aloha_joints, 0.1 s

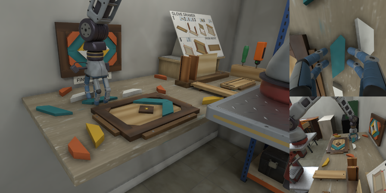R joints -20 55 92 0 32 21, 810 208 15, 0 0 -100, 100 -3 0, 50, tips 19 -33 146, 18 33 147, -18 33 147, -18 -33 146. Torso joints 492. Camera 158 526 287, 71 -62 -34, -64 -76 4
[-0.347, 0.963, 1.611, 0.005, 0.562, 0.370, 0.40, 0.019, -0.033, 0.146, 0.018, 0.033, 0.147, -0.018, 0.033, 0.147, -0.018, -0.033, 0.146, 0.492]

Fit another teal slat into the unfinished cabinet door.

[-0.347, 0.964, 1.610, 0.005, 0.561, 0.370, 0.37, 0.019, -0.030, 0.146, 0.018, 0.029, 0.147, -0.018, 0.029, 0.147, -0.018, -0.030, 0.146, 0.492]
